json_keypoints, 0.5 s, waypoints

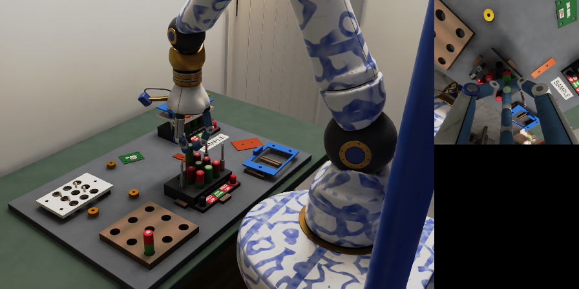R 443 -25 120, -1 0 -100, 26 -96 0, 11, tips 0 -13 145, 12 7 146, -13 7 145. Base. Camera -161 666 630, 53 -70 -48, -79 -61 2
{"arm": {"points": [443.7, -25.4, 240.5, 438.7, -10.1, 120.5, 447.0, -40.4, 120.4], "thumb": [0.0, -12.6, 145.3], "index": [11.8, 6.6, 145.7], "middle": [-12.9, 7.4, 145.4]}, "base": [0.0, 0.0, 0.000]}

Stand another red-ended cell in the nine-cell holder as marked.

{"arm": {"points": [443.7, -25.1, 235.4, 440.3, -15.2, 115.4, 445.7, -34.8, 115.3], "thumb": [0.0, 3.7, 135.7], "index": [-11.2, -6.3, 129.7], "middle": [10.0, -5.7, 130.3]}, "base": [-0.1, 0.0, 0.000]}
